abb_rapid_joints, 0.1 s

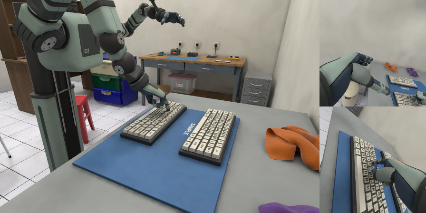R joints 137 10 -7 124 -23 16 -45, 463 -182 41, 1 0 -100, 85 52 1, 0, tips 27 66 79, 24 93 102, 5 34 54, -8 32 49. L joints 150 92 64 130 42 -9 -3, 446 223 343, 22 -88 -42, -98 -20 -9, 81, tips 13 10 103, 18 -89 104, 3 -89 105, -11 -90 102. Torso joints 687. Base. Camera 620 -776 311, -21 90 -37, 97 23 0
T_ROB_R: MoveAbsJ [137.1,9.9,-6.5,124.3,-22.8,15.9,-44.6], vmax, fine, tool0;
T_ROB_R: g_MoveTo 0.0;
T_ROB_R: Set_thumb [27.5,65.8,79.4];
T_ROB_R: Set_index [24.4,92.8,102.0];
T_ROB_R: Set_middle [4.7,34.1,53.7];
T_ROB_R: Set_ring [-8.1,31.7,49.3];
T_ROB_L: MoveAbsJ [149.8,92.1,64.1,129.6,42.4,-9.1,-2.6], vmax, fine, tool0;
T_ROB_L: g_MoveTo 80.6;
T_ROB_L: Set_thumb [12.6,10.3,103.3];
T_ROB_L: Set_index [17.8,-89.0,104.3];
T_ROB_L: Set_middle [3.4,-89.5,105.3];
T_ROB_L: Set_ring [-10.6,-90.1,102.1];
Set_torso [686.8];
Set_base [0.0,0.0,0.0];

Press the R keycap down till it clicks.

T_ROB_R: MoveAbsJ [135.1,10.4,-6.5,123.7,-23.1,17.0,-45.6], vmax, fine, tool0;
T_ROB_R: g_MoveTo 0.4;
T_ROB_R: Set_thumb [27.4,65.8,79.4];
T_ROB_R: Set_index [24.2,92.6,102.1];
T_ROB_R: Set_middle [4.7,34.2,53.6];
T_ROB_R: Set_ring [-8.1,31.7,49.2];
T_ROB_L: MoveAbsJ [149.6,91.9,63.9,129.4,42.2,-9.0,-2.7], vmax, fine, tool0;
